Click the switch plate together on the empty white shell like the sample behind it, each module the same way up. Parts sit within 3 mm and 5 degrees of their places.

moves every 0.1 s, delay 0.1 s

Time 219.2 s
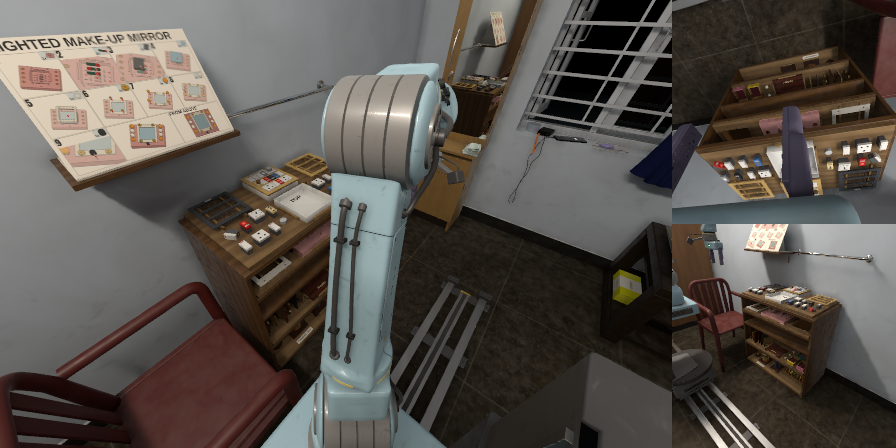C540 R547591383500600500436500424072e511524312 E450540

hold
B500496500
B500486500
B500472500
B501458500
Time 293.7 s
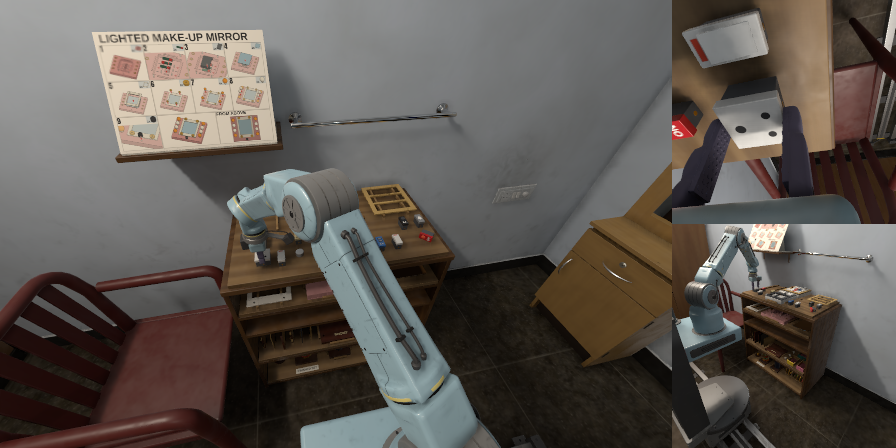C540 R447647385500600501520501402044e497556331 E489540

R546485506
R550492507
R551495507
R551496507
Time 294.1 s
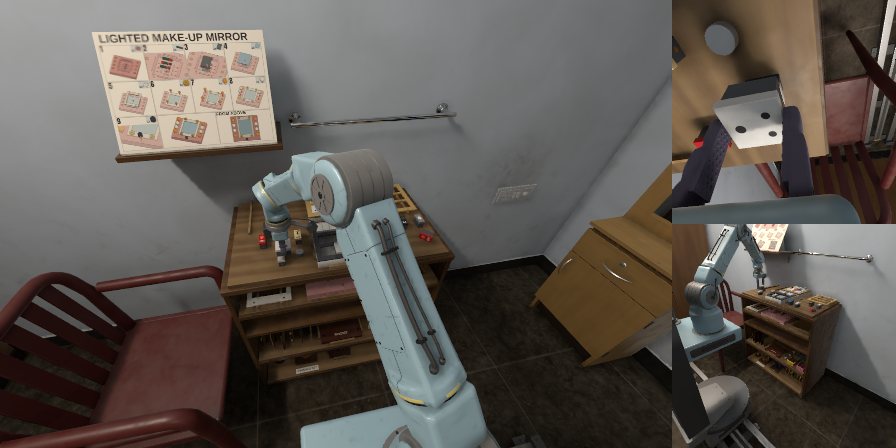C540 R470641387500600500520500402044e510548330 E489540

R552496507
R548497506
R542498505
R531500504
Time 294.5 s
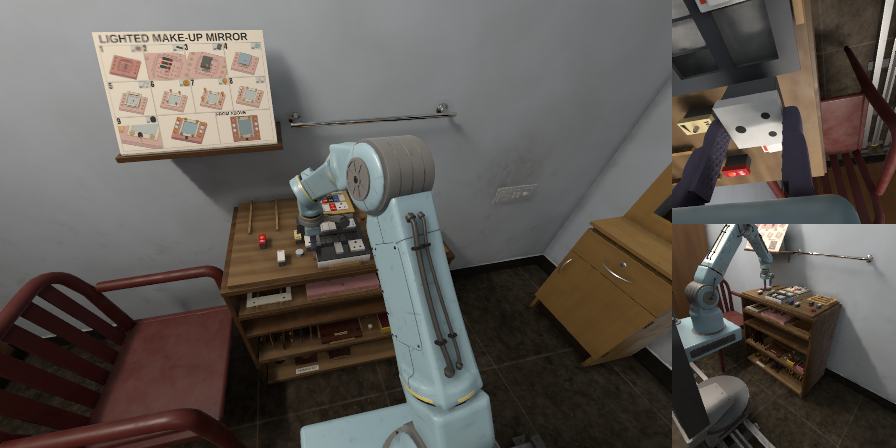C540 R488639390500600500520500402044e522544329 E489540

R519501503
R508502502
hold
hold
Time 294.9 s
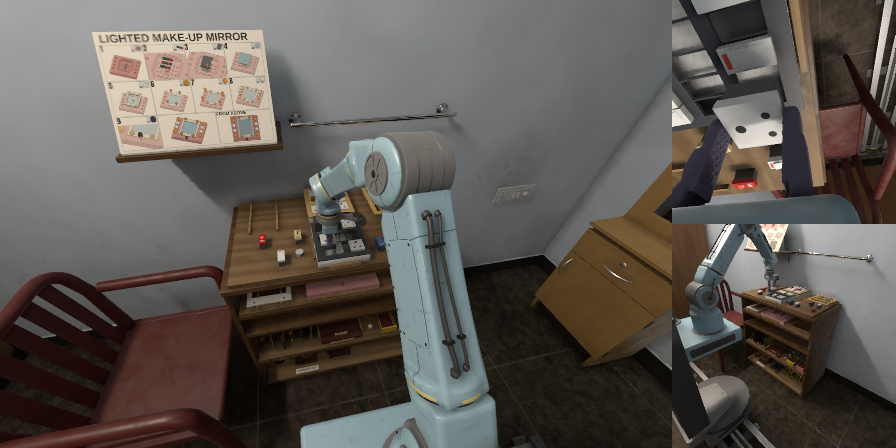C540 R496640391500600500520500402044e524543329 E489540

hold
R500508500500499500500
R499516500
R499520501
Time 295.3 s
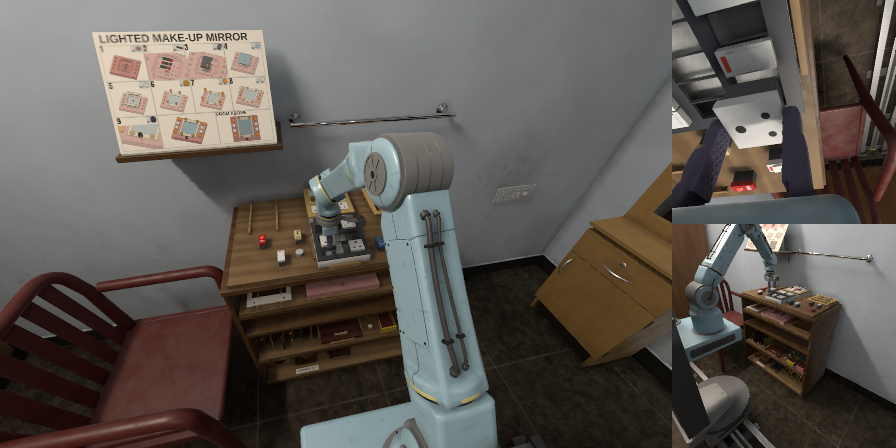C540 R495643391500600500521500402044e524545331 E489540

R500517501
R500510500
hold
hold
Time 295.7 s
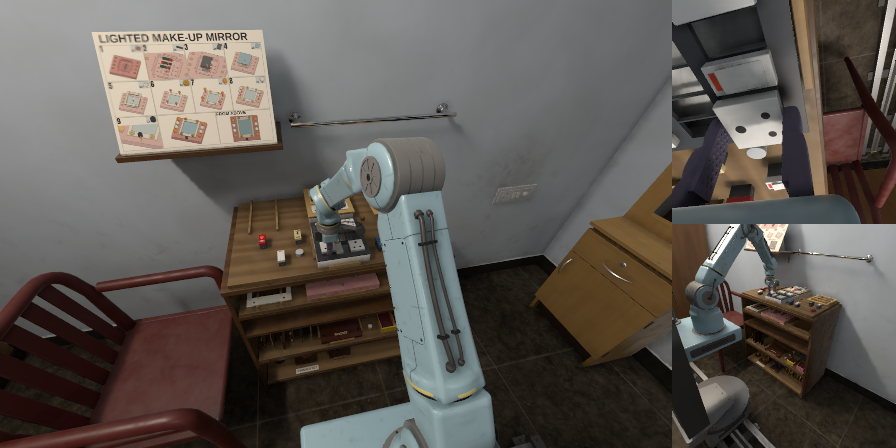C540 R495648391500600500521500402044e523547333 E489540

hold
R500506500
R500513500
R500518500
R501517500
